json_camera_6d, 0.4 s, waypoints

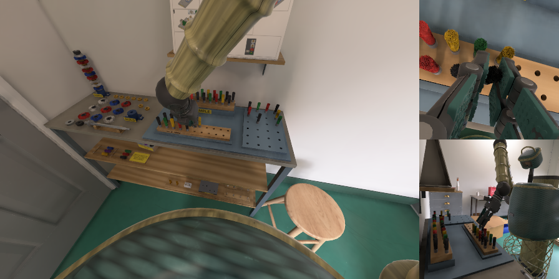R -71 -82 597, 11 18 98, 98 15 -14, 13. Base. Camera 486, 0 -68 -73
{"arm": {"position": [-0.071, -0.082, 0.597], "rotation": [0.172, -0.972, 0.157, 0.978, 0.150, -0.142], "gripper": 0.013}, "base": [0.000, 0.000, 0.000]}

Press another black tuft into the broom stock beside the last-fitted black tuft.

{"arm": {"position": [-0.071, -0.074, 0.605], "rotation": [0.178, -0.969, 0.172, 0.978, 0.154, -0.142], "gripper": 0.000}, "base": [0.000, 0.000, 0.000]}
